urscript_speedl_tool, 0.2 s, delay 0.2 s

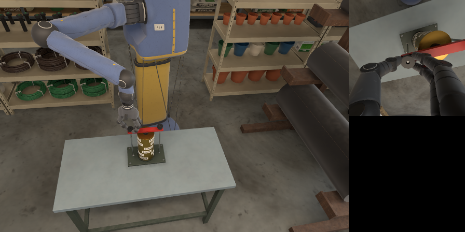R -182 1043 865, 0 100 0, 99 1 -15, 23, tips 0 -23 176, 15 21 177, -15 24 178. Base. Camera 1345, 5 73 68, 100 -8 0

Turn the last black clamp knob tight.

speedl(in_tool([0.005, 0.003, 0.000, -0.01, -0.02, 1.81]), a=5)
rq_move(242)
set_thumb([0.000, 0.000, 0.000])
set_index([0.000, 0.000, 0.000])
set_middle([0.000, 0.000, 0.000])
set_base([0.000, 0.000, 0.00])
